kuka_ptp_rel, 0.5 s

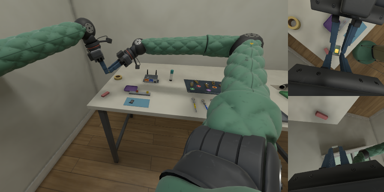R joints -26 104 28 116 151 -44 120, 681 -370 185, 31 81 -50, -93 36 1, 21. L joints 99 -2 -80 78 106 -89 -32, 693 -346 180, -14 -22 -96, -91 41 3, 23. Torso joints 450. Camera 123 -70 426, 57 -58 -58, -71 -70 0

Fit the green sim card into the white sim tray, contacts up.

R: PTP_REL {A1 2.09, A2 -1.70, A3 -0.73, A4 -0.39, A5 -1.19, A6 -2.26, A7 0.96}
R: GRIP(29.8)
L: GRIP(20.8)
